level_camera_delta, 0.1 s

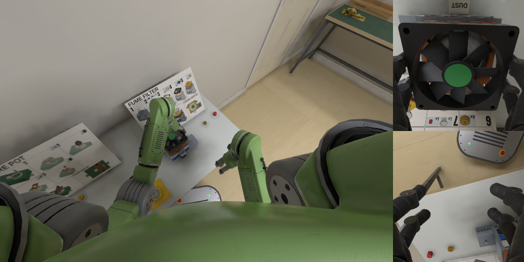R 154 677 167, 0 100 0, -91 0 -41, 79, tips 18 -48 147, 18 47 146, -18 48 147, -18 -48 147. L -128 694 312, 0 100 -1, -78 -1 -63, 113, tips 18 64 148, 18 -65 148, -18 -65 148, -18 64 148. Base. Camera 856, 0 89 45, 100 0 0

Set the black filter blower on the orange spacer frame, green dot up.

R500500500500500500501t500500500i500500500m500500500r500500500 L499512500500500500485t500463501i500557497m500558496r500444497 B500500500
